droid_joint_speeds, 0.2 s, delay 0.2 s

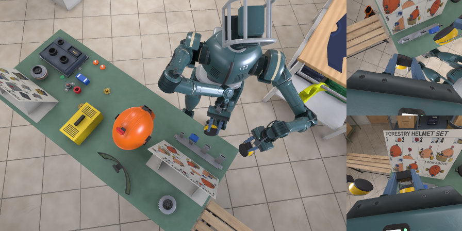R joints 115 11 -107 127 -121 90 121, 414 -8 333, 76 -3 -65, -3 -100 1, 35. L joints 66 46 -43 112 -96 102 -2, 454 180 341, 18 -30 -94, -86 -52 0, 35. Torso joints 462. Base. Camera 836 -188 1466, -37 -3 -93, -22 97 5

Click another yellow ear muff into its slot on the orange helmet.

[0.23, 0.79, 0.08, 0.16, 0.10, -0.61, -0.96, 1.00, 0.01, 0.00, 0.01, -0.01, 0.01, 0.01, -0.01, 1.00, -0.005, 0.000, 0.000, 0.00]
